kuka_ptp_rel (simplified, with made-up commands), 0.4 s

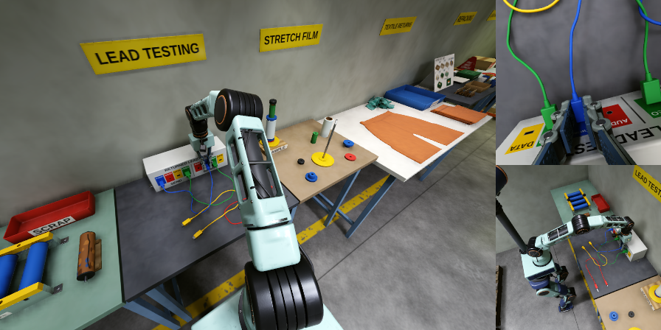R joints 21 57 23 66 -22 61 5, 655 -100 71, 1 0 -100, 4 100 0, 15. Torso joints 381. Base. Camera -14 90 683, 62 -40 -68, -54 -84 0

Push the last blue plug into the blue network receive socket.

PTP_REL {A1 1.12, A2 -3.39, A3 -0.07, A4 6.43, A5 -0.01, A6 -3.26, A7 0.73}
GRIP(0.0)
SET_base({forward 0.5, left 0.0, turn_left 0.01})
